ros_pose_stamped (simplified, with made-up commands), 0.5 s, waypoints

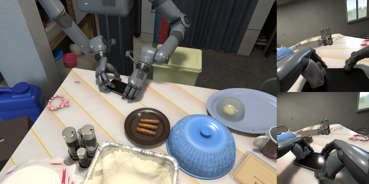R 446 158 769, 25 70 -67, 97 -24 10, 61, tips 17 9 124, 26 76 124, 6 96 125, -14 43 57. L 511 229 760, 34 -38 -86, -94 -17 -29, 0, tips 24 -44 81, 24 -53 126, 6 -44 75, -13 -40 67. Camera 1163 421 1465, -69 -14 -71, -21 98 1
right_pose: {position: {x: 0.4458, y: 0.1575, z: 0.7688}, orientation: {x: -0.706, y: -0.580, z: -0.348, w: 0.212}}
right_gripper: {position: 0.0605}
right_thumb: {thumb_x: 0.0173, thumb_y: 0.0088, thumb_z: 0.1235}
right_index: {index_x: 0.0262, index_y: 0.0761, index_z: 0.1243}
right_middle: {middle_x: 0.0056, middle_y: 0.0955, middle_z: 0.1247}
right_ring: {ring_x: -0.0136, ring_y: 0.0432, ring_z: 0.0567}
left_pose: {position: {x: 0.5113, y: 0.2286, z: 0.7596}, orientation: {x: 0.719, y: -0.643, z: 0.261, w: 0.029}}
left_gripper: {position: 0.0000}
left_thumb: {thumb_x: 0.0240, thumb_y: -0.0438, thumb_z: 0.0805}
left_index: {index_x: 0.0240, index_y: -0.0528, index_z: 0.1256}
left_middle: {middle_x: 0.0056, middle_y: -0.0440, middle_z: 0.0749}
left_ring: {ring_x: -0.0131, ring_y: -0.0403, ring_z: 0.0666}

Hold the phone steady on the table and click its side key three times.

right_pose: {position: {x: 0.4478, y: 0.1572, z: 0.7687}, orientation: {x: -0.708, y: -0.577, z: -0.349, w: 0.210}}
right_gripper: {position: 0.0454}
right_thumb: {thumb_x: 0.0190, thumb_y: 0.0323, thumb_z: 0.1206}
right_index: {index_x: 0.0266, index_y: 0.0760, index_z: 0.1243}
right_middle: {middle_x: 0.0056, middle_y: 0.0741, middle_z: 0.1226}
right_ring: {ring_x: -0.0135, ring_y: 0.0428, ring_z: 0.0567}
left_pose: {position: {x: 0.5287, y: 0.2237, z: 0.7584}, orientation: {x: 0.720, y: -0.644, z: 0.257, w: 0.031}}
left_thumb: {thumb_x: 0.0240, thumb_y: -0.0439, thumb_z: 0.0799}
left_index: {index_x: 0.0228, index_y: -0.0407, index_z: 0.1210}
left_middle: {middle_x: 0.0056, middle_y: -0.0441, middle_z: 0.0746}
left_ring: {ring_x: -0.0130, ring_y: -0.0403, ring_z: 0.0663}
